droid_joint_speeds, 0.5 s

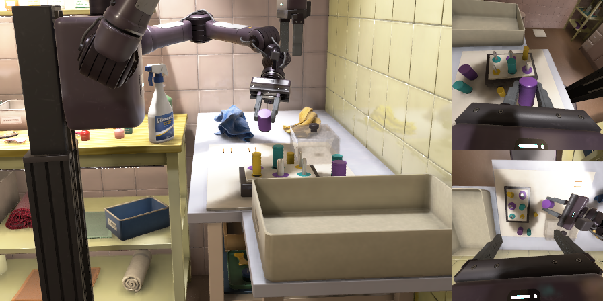R joints 151 7 -136 78 -77 64 143, 509 -108 349, 0 0 -100, 0 100 0, 110. L joints 100 35 -102 94 -47 45 -123, 464 -21 161, -31 -69 -65, -93 35 8, 34. Torso joints 667. Base. Camera 185 -1326 457, 12 95 -28, 99 -13 -2

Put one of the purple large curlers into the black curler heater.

[0.00, 0.00, 0.00, 0.00, 0.00, 0.00, 0.00, 0.00, -0.53, -0.11, 0.23, -0.08, 0.49, 0.14, -0.01, 0.75, 0.000, 0.000, 0.000, 0.000]
